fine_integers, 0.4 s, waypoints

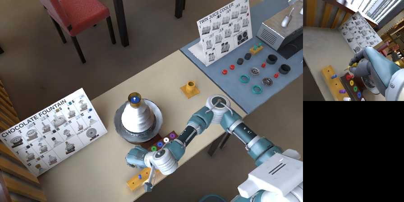R 451 215 211, 12 7 -99, 86 49 14, 3, tips 16 37 124, 23 51 124, 6 59 126, -10 41 57, -22 41 52. Base. Camera 161 302 1222, 43 -28 -86, -59 -81 -3
45100,21537,21136,15388,26539,1855,279,1585,3724,12415,2288,5094,12429,593,5913,12566,-965,4126,5693,-2156,4060,5207,0,0,0

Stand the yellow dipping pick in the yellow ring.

49366,13760,18866,15398,26555,1837,0,1535,4728,12057,2259,4948,12339,572,5055,12179,-1065,4230,5582,-2157,4165,5099,18,-11,-1
